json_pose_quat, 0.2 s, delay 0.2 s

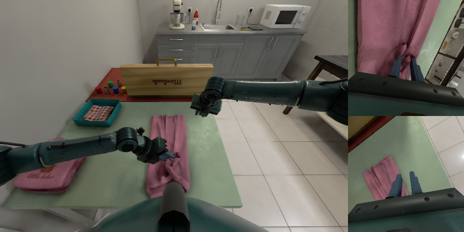R 575 -122 931, 44 4 -90, -22 -96 -15, 20. L 403 23 845, 17 -59 -79, 9 -79 61, 23. Base. Head 0 43. Camera 112 0 1349, 73 0 -68, 0 -100 0
{"right": {"position": [0.575, -0.122, 0.931], "rotation": [0.051, -0.966, 0.126, -0.220], "gripper": 0.020}, "left": {"position": [0.403, 0.023, 0.845], "rotation": [0.316, 0.944, 0.068, 0.066], "gripper": 0.023}, "base": [0.000, 0.000, 0.000], "head": [-0.001, 0.752]}

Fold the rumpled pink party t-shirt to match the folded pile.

{"left": {"position": [0.403, 0.023, 0.844], "gripper": 0.013}}
